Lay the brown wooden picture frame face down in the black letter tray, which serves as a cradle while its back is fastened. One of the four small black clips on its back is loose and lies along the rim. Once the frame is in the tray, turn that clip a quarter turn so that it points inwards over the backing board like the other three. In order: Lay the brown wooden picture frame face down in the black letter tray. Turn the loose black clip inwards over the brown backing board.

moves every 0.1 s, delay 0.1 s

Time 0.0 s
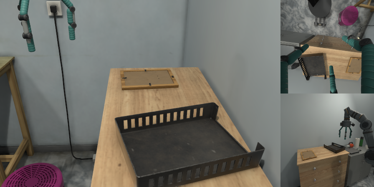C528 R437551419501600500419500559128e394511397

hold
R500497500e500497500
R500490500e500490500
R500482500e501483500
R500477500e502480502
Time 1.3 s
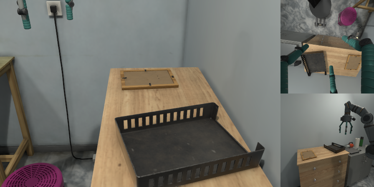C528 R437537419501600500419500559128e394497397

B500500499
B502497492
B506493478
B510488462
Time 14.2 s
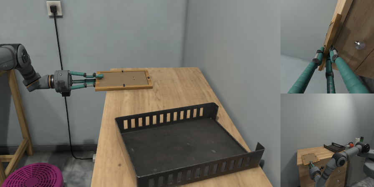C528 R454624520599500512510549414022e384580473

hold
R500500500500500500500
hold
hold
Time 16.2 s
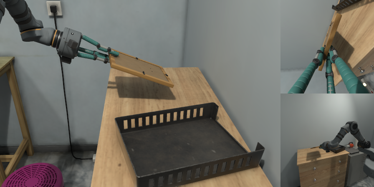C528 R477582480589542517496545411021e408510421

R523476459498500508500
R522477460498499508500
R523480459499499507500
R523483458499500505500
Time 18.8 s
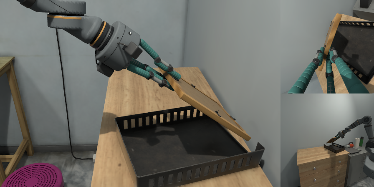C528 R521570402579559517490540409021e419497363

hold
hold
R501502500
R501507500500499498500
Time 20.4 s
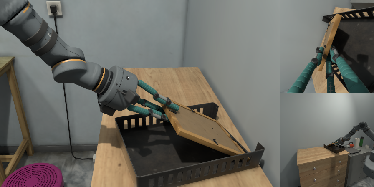C528 R520596403582553519493543410032e426514366

R491524498499500502500
R492525498499500503517
R493525498499500503500
R493524498499500503500
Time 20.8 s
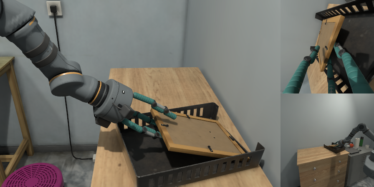C528 R517607402580556518492541409056e428519368

R493519499500500503500
R493514499499500505500
R491510498498500507500
R490506497498500509500
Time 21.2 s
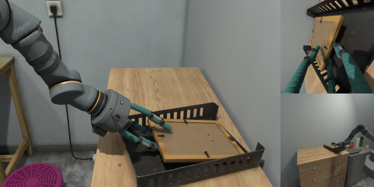C528 R513614402576562517489539409056e430520369

R489503497498500510500
R490500498498500512500
R491499498497500513500
R492498499497500512500
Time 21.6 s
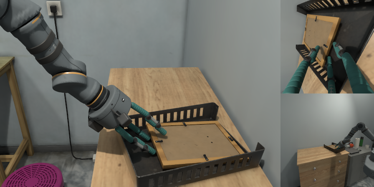C528 R509615400564575515483533407056e432513369

R493498500498500509500
R495499500499500507500
hold
hold
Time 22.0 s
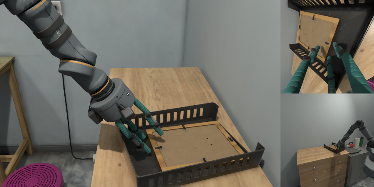C528 R507614400556582514480530407056e434507371

hold
hold
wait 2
R499501500
hold
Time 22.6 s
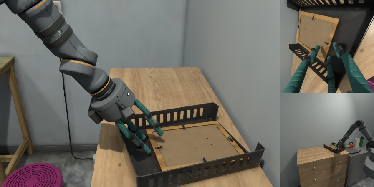C528 R507614400556582513480529407056e435508371

hold
R501500500
hold
hold
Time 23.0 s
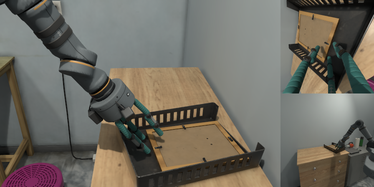C528 R507614400556582513480529407056e435508371

R499496500
R500492500
R504487501500499500500
R509484501499498500500
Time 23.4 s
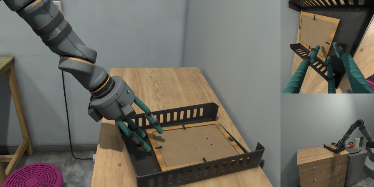C528 R507611400556582514480529406056e434505372

R519485503500496499500
R529489506501494499496
R540493506501492498500
R548497508501491497494
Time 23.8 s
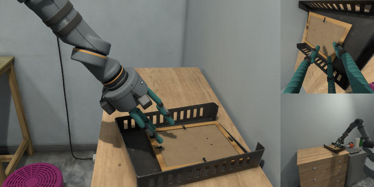C528 R519606402556581520490530405052e440505374

R550499507501490497500
R551497507501490497500
R551496507501490497497
R550497507501491497495
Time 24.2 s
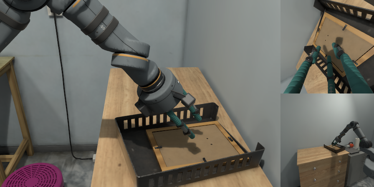C528 R541606406554579530506532405047e454513378

R547498505501492497500
R540499505501493497500
R529499504501495497500
R518499502501497497500
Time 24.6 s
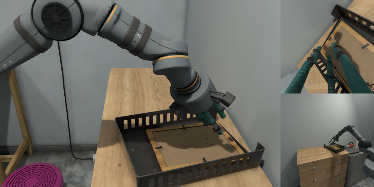C528 R558606409552578536517532407045e465526378

R509498500
R504499500
hold
hold
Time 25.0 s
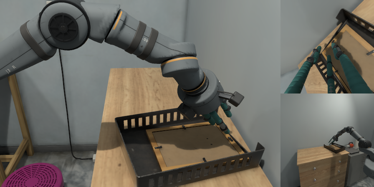C528 R560605409552576537519532407045e466528377

R503501499500500500497
R505503500500500500490
R509507501
R514511502500500500488
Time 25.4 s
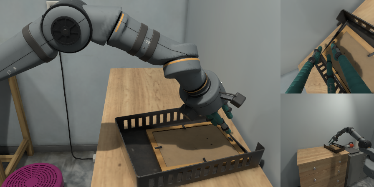C528 R562607409552577537519532407035e468531378

R517513502500501500500
R517514502500501500491
R514513501
R510511501500501499500
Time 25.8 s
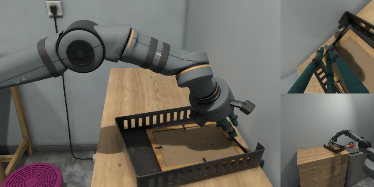C528 R569613410552577537518532407022e473543379

R505508501
R502506501
R501504500
R500504500
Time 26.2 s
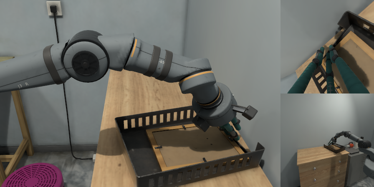C528 R570615410553576537518532407022e474546379

hold
hold
R500502500
R500501499
R497500499
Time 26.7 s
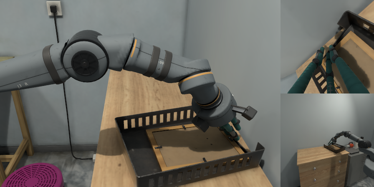C528 R570615410553576537518532407022e474546379

R494499498
R492499498
R491500498
R491500499
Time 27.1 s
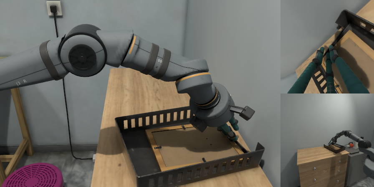C528 R568615409553576537518532407022e472540378

R491500500
R491500501
R492500502
R495500503
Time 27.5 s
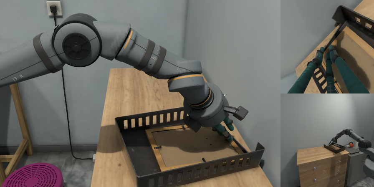C528 R564615410553576536518532407022e470536378

R497500504
hold
hold
hold
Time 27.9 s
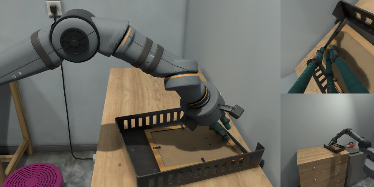C528 R563615411553576536518532407022e470535379

R500498500
R499494499500500500505
R498488498
R496484497500500500515
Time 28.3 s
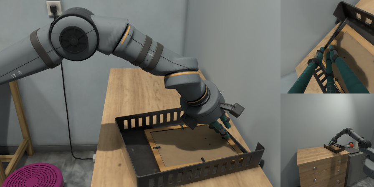C528 R562612410553576536518532407027e469533379

R492482497
R489480497500500500518
R486479497
R485480497500500500521
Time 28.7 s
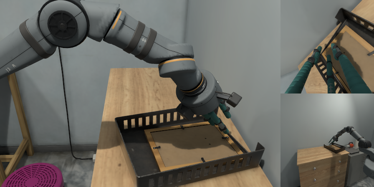C528 R558603409554576536518532407048e464525378

R484480496
R484481496500499501518
R485481496
R485481496500500501522
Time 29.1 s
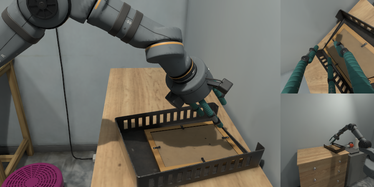C528 R551595407553576537518532407073e457516376

R485480497
R484480497500500500516
R485483497
R488485498500499501509
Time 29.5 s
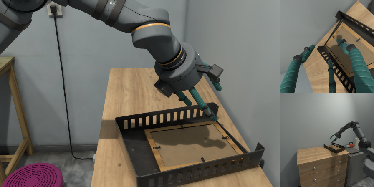C528 R544586406554576536518532407097e449509375

R492489498
R495494499
hold
hold
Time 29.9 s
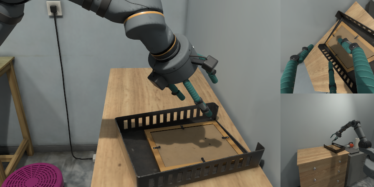C528 R541583405553576537518532407100e447507375

hold
hold
hold
hold
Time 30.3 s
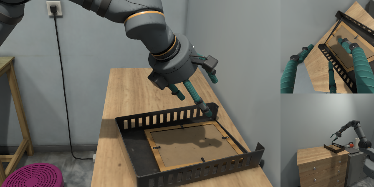C528 R541583405553577537518532407100e447507375

hold
hold
hold
hold
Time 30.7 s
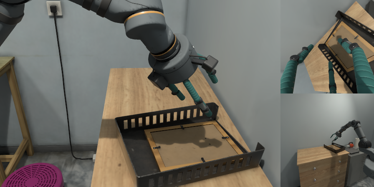C528 R541583405553577537518532407100e447507375

done
